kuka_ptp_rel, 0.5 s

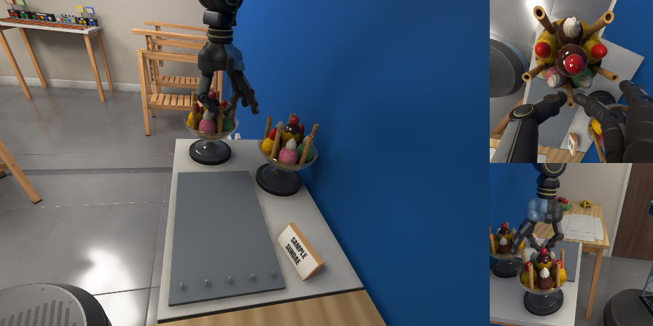R joints -10 39 3 98 -5 39 16, 758 146 199, 7 -1 -100, 100 0 7, 11, tips 0 -20 176, 30 95 177, 0 15 178, -30 97 176. Torso joints 561. Camera 508 -415 462, 44 68 -59, 88 -46 12

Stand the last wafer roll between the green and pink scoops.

PTP_REL {A1 0.18, A2 -3.32, A3 0.24, A4 -0.48, A5 0.37, A6 3.78, A7 -0.37}
GRIP(41.4)
SET_thumb({thumb_x 0.0, thumb_y -16.0, thumb_z 0.1})
SET_index({index_x 0.0, index_y 22.2, index_z -13.6})
SET_middle({middle_x 0.0, middle_y 17.6, middle_z 0.0})
SET_ring({ring_x 0.0, ring_y 19.3, ring_z -11.6})
